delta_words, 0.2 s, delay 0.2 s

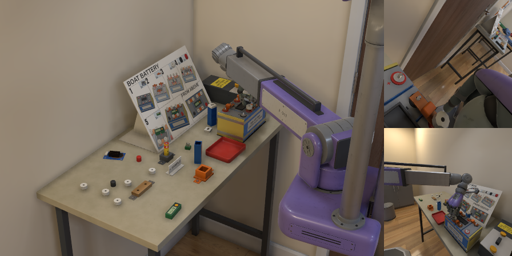R 230 1107 2090, 0 100 0, 95 0 -31, 7, tips 15 29 122, 15 67 123, 7 34 82, -9 31 74, -18 31 67. Base. Camera 1245, 0 50 86, 100 0 0

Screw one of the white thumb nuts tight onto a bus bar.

R right 0 ccw 7 open 5t500497500i499503501m499501505r500501504l500501505
